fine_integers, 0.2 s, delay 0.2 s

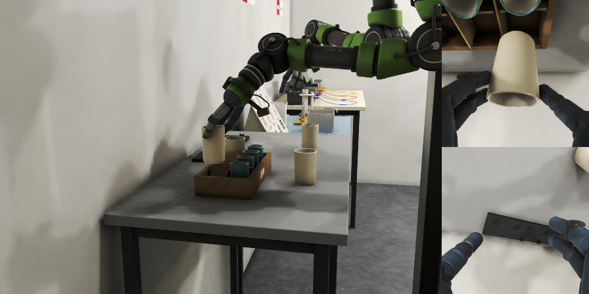R 304 -498 193, 39 15 -91, -27 96 4, 77, tips 0 -48 146, 12 47 147, -12 46 147. L 532 126 156, 55 -22 -81, 37 93 0, 50, tips 0 33 145, 12 -34 146, -12 -34 147. Base. Camera 452 1235 355, 6 -98 -21, -100 -5 -2
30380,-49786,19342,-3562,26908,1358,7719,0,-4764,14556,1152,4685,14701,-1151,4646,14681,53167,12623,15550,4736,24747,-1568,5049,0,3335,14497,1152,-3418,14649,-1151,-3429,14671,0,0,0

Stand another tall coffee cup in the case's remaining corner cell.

30416,-49854,19296,-3557,26914,1365,7767,0,-4790,14555,1151,4722,14700,-1151,4652,14657,52545,13610,14842,4650,24766,-1523,3572,0,2473,14325,1151,-2636,14545,-1151,-2639,14568,-3,-19,1
